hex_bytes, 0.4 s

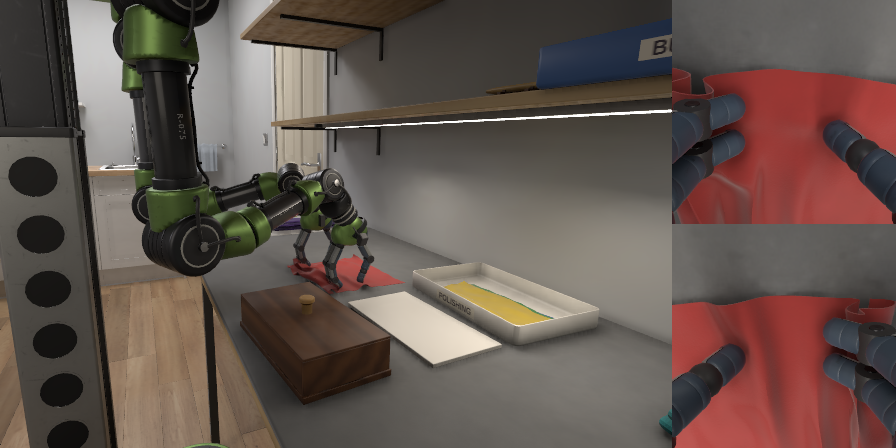R 34 327 952, 0 100 0, -89 0 -45, 45, tips 0 -32 145, 12 31 146, -12 30 147. L -51 327 1110, 0 100 0, 89 0 45, 45, tips 0 32 145, 12 -30 147, -12 -30 146. Base. Camera 1147, 0 20 98, 100 -1 0

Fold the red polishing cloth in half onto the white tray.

7FF802832800800800A468008008008008008008008008008017FD82D800800800A3F800800800800800800800800800800800800
